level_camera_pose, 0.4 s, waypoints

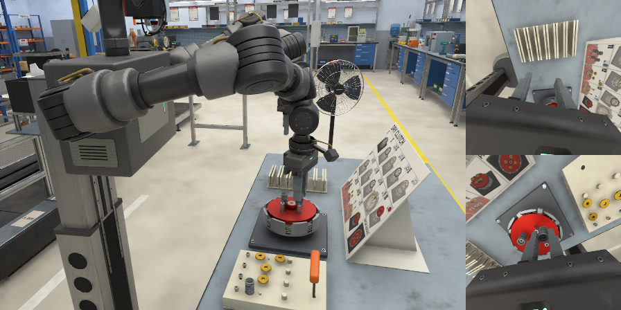R 167 423 806, -1 100 0, -57 -1 -82, 20. L 203 353 1129, 0 100 0, 83 0 -56, 46. Base. Camera 575, -1 36 93, 100 2 0
R542606451499600500443499418020 L551588532500600500583500444046 B500500500

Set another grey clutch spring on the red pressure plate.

R543607456500600500443500418000
